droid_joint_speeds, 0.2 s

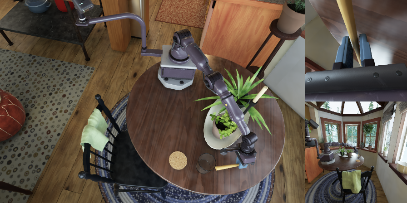R joints -28 86 12 26 -21 49 -65, 569 325 798, 34 12 -93, -91 -20 -36, 16. Camera 859 -102 1804, -52 -3 -86, -8 100 1

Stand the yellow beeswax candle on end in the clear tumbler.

[0.09, -0.65, -0.07, 0.69, 0.03, -0.37, 0.43, 0.89]
